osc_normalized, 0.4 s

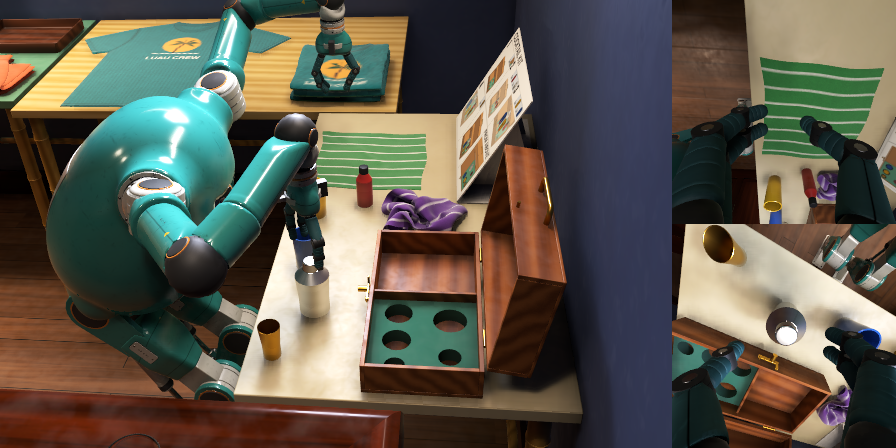R 381 -237 959, 1 -1 -100, -50 87 -1, 90, tips 0 -54 146, 12 53 147, -12 53 147. L 345 431 972, 0 0 -100, 100 1 0, 35, tips 0 27 145, 12 -26 146, -12 -26 146. Base. Camera 640 -1384 1825, -14 81 -57, 99 13 -6

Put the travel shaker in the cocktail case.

[0.000, 0.020, -0.227, 0.000, 0.000, 0.000, -0.44, 0.000, 0.000, 0.000, 0.000, 0.000, 0.000, 0.000, 0.000, 0.000, 0.000, 0.000, 0.000, 0.000, 0.000, 0.000, 0.43, 0.000, 0.000, 0.000, 0.000, 0.000, 0.000, 0.000, 0.000, 0.000, 0.000, 0.000, 0.000]
